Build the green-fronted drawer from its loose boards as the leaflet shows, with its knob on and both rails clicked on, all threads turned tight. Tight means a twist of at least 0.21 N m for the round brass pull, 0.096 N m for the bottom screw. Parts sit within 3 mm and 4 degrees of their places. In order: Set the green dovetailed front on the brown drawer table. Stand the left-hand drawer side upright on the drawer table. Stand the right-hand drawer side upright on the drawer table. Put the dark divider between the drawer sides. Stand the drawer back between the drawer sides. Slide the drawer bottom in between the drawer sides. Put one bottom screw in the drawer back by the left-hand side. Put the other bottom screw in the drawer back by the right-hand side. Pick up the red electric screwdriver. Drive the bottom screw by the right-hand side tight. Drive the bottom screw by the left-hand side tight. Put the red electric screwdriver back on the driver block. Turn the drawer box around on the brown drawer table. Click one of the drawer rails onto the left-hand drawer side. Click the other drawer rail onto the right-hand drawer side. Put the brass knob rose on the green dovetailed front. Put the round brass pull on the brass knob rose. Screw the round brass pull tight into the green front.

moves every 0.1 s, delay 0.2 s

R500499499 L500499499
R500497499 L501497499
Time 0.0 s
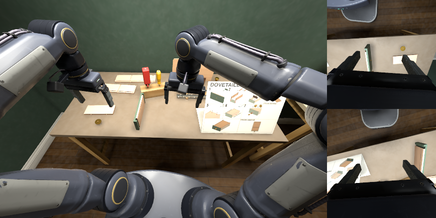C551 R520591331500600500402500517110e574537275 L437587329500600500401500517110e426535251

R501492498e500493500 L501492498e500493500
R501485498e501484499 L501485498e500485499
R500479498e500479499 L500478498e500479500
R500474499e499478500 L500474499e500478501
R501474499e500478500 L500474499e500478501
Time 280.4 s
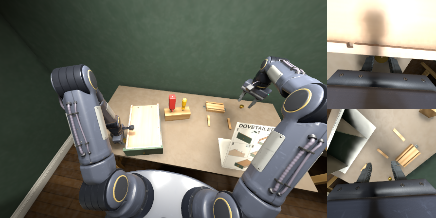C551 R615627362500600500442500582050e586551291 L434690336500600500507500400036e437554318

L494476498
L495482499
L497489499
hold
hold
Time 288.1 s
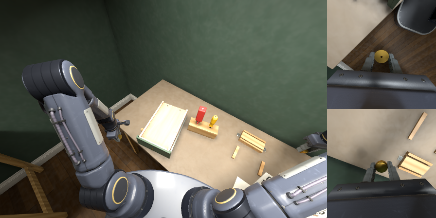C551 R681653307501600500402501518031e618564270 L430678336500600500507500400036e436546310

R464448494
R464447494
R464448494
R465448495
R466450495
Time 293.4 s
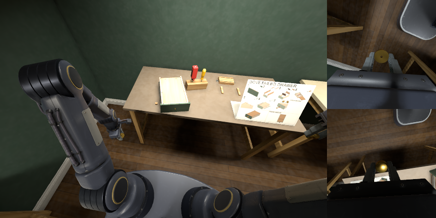C551 R645611307490599502405490528031e595540254 L438676341506599510515509402036e435544306

R469522528504521522500 L549491526521485486500
R469522529505522522500 L549494527521485486500
R470521529505522521500 L548496527521485486500e490526530
R471521529505522521500 L549497526521485486500
R472521528504521522500 L549498525521486486500
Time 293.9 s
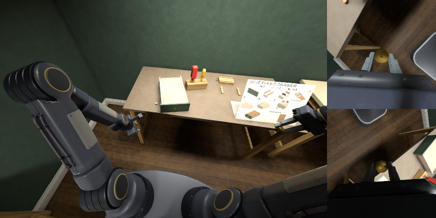C551 R631622321458589518430456556031e600544260 L461672353519587545542534416036e428548308

R471521529504522522500 L549500526522486486500
R472520530505521522500 L548502526522485486500
R473520529505521521500 L547503524521485486500
R474520528505522521500 L547504523521486486500
R474520529504522522500 L547507523521485486500e553565529
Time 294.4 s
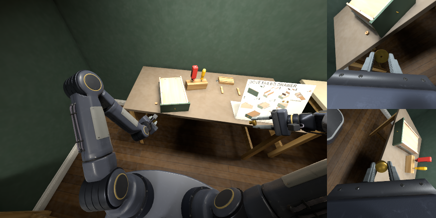C551 R616634337439565545479432571031e606550265 L487672368521558579571546447036e436571332

R475519529504521521500 L545510523521485487500e557565519
R476520529504521521500 L545514522521485487500
R475520528505522521500 L544518521521486487500
R476521528505522522500 L538518523518488488500
R476520528504522522500 L529515524514490490500
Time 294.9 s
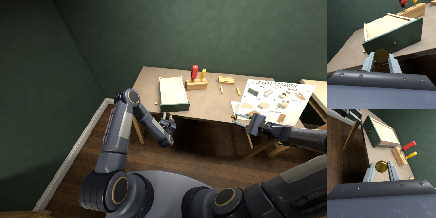C551 R602645353442537572534430563031e614560270 L512676381506521598591538487036e463604345

R476521529504522522500 L516509523509494494500
R477520527504521521500 L504503518
R477521527504522521500 L499499511
R478521526504522520500
R481519522503518518500
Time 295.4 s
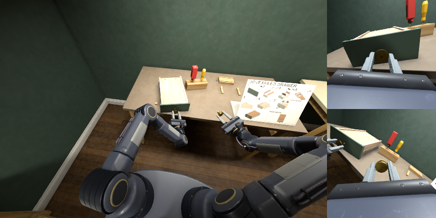C551 R590656368466511593580451535031e624581279 L524683392492500600596526508036e478624342

R487513515503513513500
R492506507502507506500
R496501502501503502500
hold
hold
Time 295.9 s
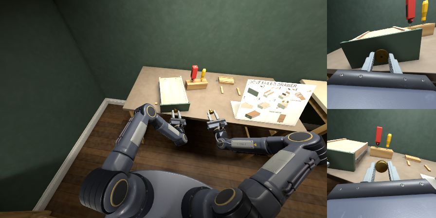C551 R583665378492500600596474508031e624603290 L524683393492500600596526508036e478624342

hold
hold
hold
R498499499 L498499499
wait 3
L499499506
L499499512500501500500
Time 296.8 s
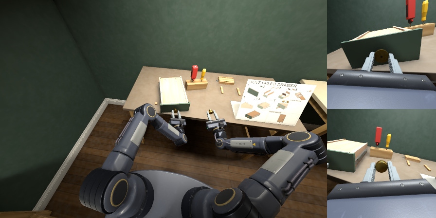C551 R583665379493500600596474507031e624603290 L524683393492500600596526508036e477624342

L498499512
L498499507
L498499505
L499499505
L498499506
